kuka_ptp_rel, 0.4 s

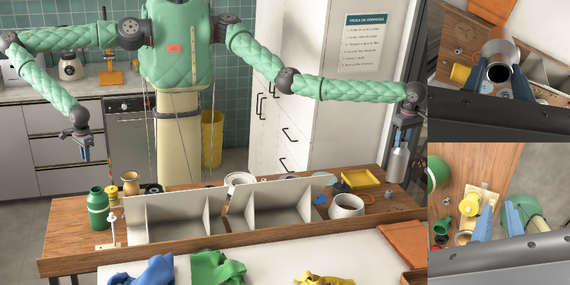R joints 47 91 -80 129 68 -64 103, 451 -508 1032, 0 0 -100, -87 -50 0, 21. L joints 78 11 64 42 -60 -99 -37, 953 728 1232, 0 0 -100, 20 -98 0, 38. Torso joints 934. Base. Camera 2303 -352 2081, -85 20 -48, 23 97 1

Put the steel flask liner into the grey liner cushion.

L: PTP_REL {A1 1.33, A2 2.04, A3 -11.53, A4 -6.60, A5 10.34, A6 -3.32, A7 4.01}
L: GRIP(28.7)
